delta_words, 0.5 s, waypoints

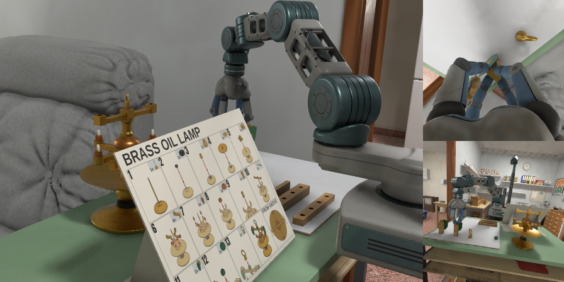R 71 381 1553, -2 100 2, -84 -3 54, 32, tips 0 -26 157, 14 0 158, 0 26 158, -14 0 157. Base. Camera 498, 1 26 96, 100 -4 0

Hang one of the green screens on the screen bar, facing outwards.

R right 4 up 42 near 9 tipnear 1 tipright 1 close 15t500507498i487500493m500488495r510500495
